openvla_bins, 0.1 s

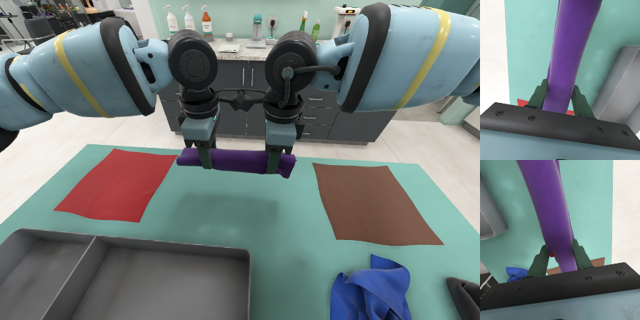R 74 0 403, -1 69 72, 10 -72 69, 43. L -73 -10 413, 1 70 72, -10 71 -69, 44. Base. Head 0 46. Camera 1266, 0 -70 -72

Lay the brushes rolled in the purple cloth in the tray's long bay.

128 128 128 128 128 128 95 128 128 128 128 128 128 97 128 128 128 128 128
